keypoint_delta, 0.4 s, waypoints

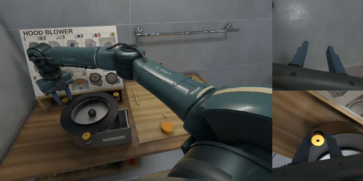R -314 378 388, -1 100 -1, 62 1 79, 35. L -179 919 -458, 34 90 -27, 2 -29 -96, 41. Base. Head -40 40. Camera 1315, 0 64 77, 100 0 0

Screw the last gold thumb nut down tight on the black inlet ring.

R500500500514500493487500508 B500500500
